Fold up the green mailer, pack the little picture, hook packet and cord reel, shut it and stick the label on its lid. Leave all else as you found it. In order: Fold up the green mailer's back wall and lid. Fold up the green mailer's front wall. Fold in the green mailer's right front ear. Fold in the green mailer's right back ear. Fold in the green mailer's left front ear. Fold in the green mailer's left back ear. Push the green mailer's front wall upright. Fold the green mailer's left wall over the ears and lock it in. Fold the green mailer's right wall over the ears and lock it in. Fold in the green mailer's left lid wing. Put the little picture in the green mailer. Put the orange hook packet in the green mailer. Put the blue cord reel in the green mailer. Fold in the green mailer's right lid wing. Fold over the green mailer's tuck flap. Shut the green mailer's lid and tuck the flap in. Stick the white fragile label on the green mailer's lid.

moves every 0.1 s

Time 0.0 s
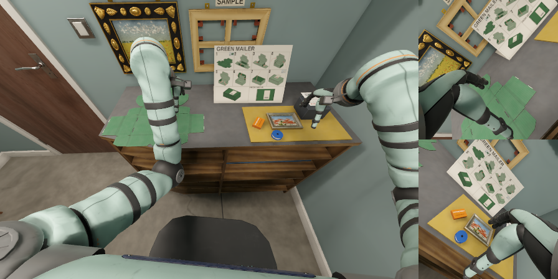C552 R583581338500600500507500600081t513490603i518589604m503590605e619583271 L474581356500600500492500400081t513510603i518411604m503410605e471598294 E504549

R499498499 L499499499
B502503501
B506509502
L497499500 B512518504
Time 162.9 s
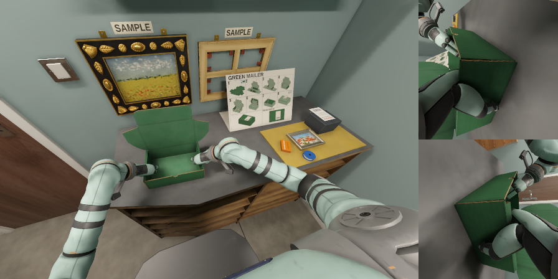C547 R494637343488584553402500478005t511530602i516548604m504548603e587608299 L440639331479583551404493472003t512470604i517455603m504454603e419623237 E482544

R498509504
R497509504t506527486i500482491
R497509504t506528485i501484492
R498510504
R498511503
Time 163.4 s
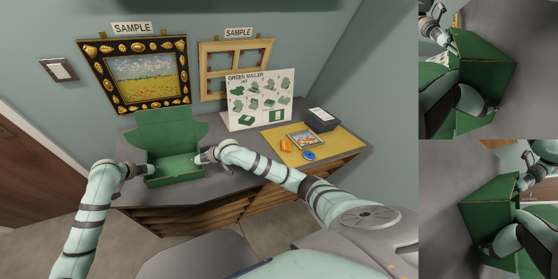C547 R494638343488583554402500478003t510530602i516545603m504546602e587609298 L440639331479583551404493472003t512470604i517455603m504454603e419623238 E482544

R498512504
R498513504
R498513504
hold
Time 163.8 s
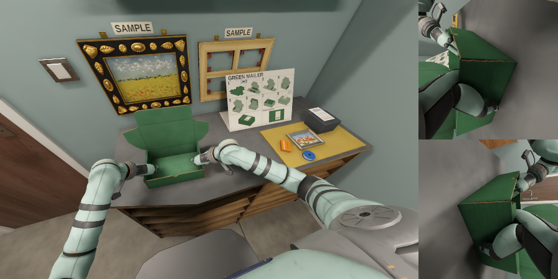C547 R494638343488584553402500479003t510529602i515545602m504546602e586609299 L440639331479583551404493472003t512470604i517455603m504454603e419623238 E482544

hold
R497513505501500498500t507527487i502487494m500496499 L500504502t503477490i500511495m500504498
R496512506501501496500t506524489i502488495m500497499 L500500502t500496499i500502499m500501500e504503496
R496511506501501497500t506523490i502490496m500498500 L500498502t500501500i500499500m500499500
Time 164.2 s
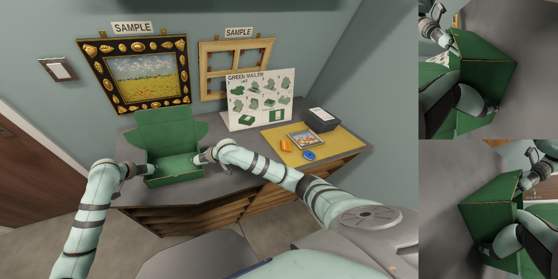C547 R494638343492584554402504480004t510529603i517544603m504545602e585609299 L440639331479583551404493473005t512471604i517454604m504453604e420623238 E482544

Rt506522491i502491496m500499500 L500495501t500501500i500499500m500499500
Rt505521492i498493497 L500486500t500501500i500498500m500498500
Rt504520492i499493497 L501475498500500500500t499501499i500498500m500497500
Rm500500499 L502461496491500498500t500507499i500491500m500492500
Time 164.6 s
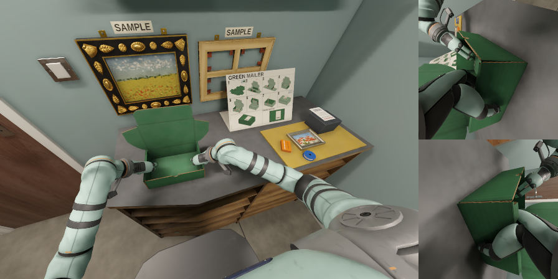C547 R494639344493584554402504480004t511528603i517544602m504546602e585609299 L441631329480584550404493473011t512475604i517451604m505451604e418622238 E482544

Rt504519493 L504451498483500495500t501499500i501498502m499500502
L519454513485500491500t501499500i501500501e490472548
Ri500494497m500500501 L537464527490499487500t501499500i501502501m499503501e511478547
L550478529493498486500t500501500i500505500m500505500e525487539
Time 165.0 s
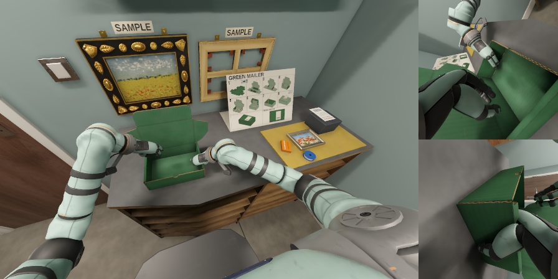C547 R494639344493584554402505480004t511528603i517544602m504546602e585609299 L450615334490593535404500473012t513475604i518449605m504450606e415611257 E482544

L557490526494498485500i500505500m500506500e527491529
Ri500494498 L561499523494498485500i500505500e517487524
L561503522494498485500i500506500m500505500e508483523
L559508522495498485500t500498500i500503500m500501499e508483522
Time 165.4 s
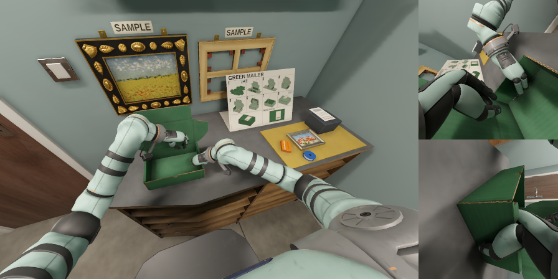C547 R494639343493584554402505481005t511529603i517545603m504547603e584609299 L480614345513596524407520469008t513476604i518455606m504457606e422605269 E482544

L553513520495498485500t501489497i500506497m500503498e510485519
Rt504518493m500499499 L531516513495498485500t500497500i500503499m500501500e505493508
L509518506495498486500t500496500e498502497
R499509502501499501500 L499517501497498491500t500499501e496504495
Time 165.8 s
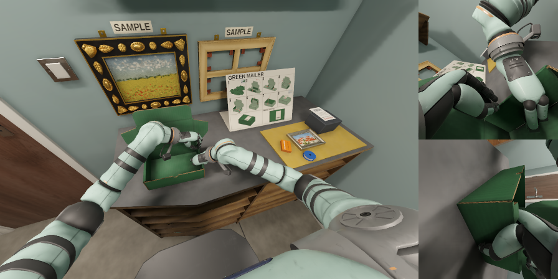C547 R493639343493584554402504481005t511529603i517545603m504547603e584609299 L492621349531594517414535464000t513471604i518458605m504458605e424601273 E482544

R500509502501498502500 L498514500499499496500t500497501e497503496
R500510502500498503500 L499510501t500496501
R500511502500498503500 L499511501t500499500
L498512501t501494498i500504499m500504499
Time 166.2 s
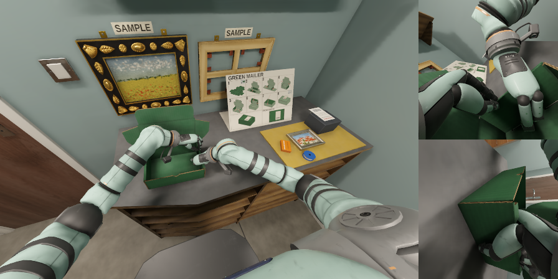C547 R494639344491584553402502479005t510529603i517545603m504547603e585609299 L492622350533593518415538464000t513469605i518458605m503456605e424602273 E482544

L498511501
hold
hold
hold
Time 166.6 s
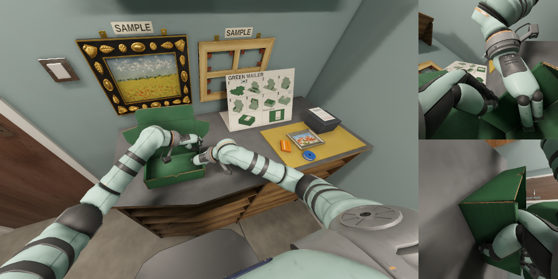C547 R494639344491584553402502479005t510529603i517545603m504547603e585609299 L492622350533592518415538464000t513467604i518459605m503456605e424602273 E482544

R498509502502501497500t506526488i499487494m500496498 L499494498t500500499i499500500m500501500
R497509502503503494500t507529485i499485492m500495497 L496478492t500512501i500488502m500489502
R498509502503503496500 L478472482t500526501i502471502m500472501
Rt507529485 L456477473t500529501i500468500m500469500
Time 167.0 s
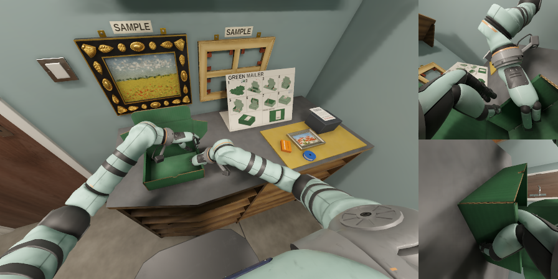C547 R493639343497584554402508483004t510530602i518545603m503547602e582609298 L485614343532593517414536463026t513481605i518444608m503440607e417601270 E482544

L445480471500502499500
L441481475500505499500i499484497m500489498
L439482483502511498500i500493498
L437481490504517497500i500497499e474485488
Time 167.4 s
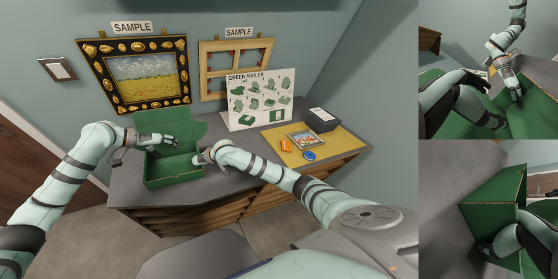C547 R493639344496583555402507483003t511530602i519545603m503547602e583610298 L460606333536592516412539474061t513497605i518424606m503424605e399598260 E482544

L436481493504520496500
L436481495505520496500
L437480498505520496500
L441481502505519496500
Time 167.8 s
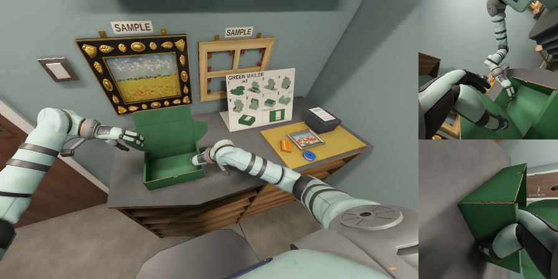C547 R493639344496583555402507483003t511530602i519545603m503547602e583610298 L437599331545589512411545501061t513498605i518424605m503424605e391588260 E482544

L461487513504515497500
L481493523503511498500
L490495527502509499500e531481540
L491495528502508499500e544476545
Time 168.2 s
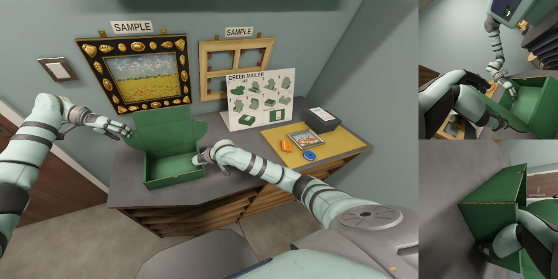C547 R493639343496583555402507483003t511530602i519545603m503547602e583609298 L425594340551586507415549521061t513498605i518424605m503424605e397576274 E482544

L498501523502507499500e543469541
L509512512e529485522
R499509501 L515520504e514508506
L518529503m500501503e510519500
